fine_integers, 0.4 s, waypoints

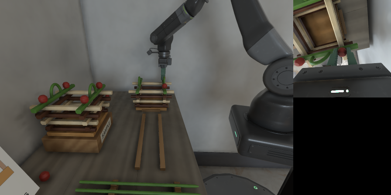R 534 -259 146, 0 0 -100, 11 -99 0, 25. Base. Camera 331 597 397, 31 -86 -40, -94 -34 -1
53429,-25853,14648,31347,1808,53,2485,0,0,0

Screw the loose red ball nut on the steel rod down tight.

53339,-25774,14611,28878,-12300,21,1336,30,16,0
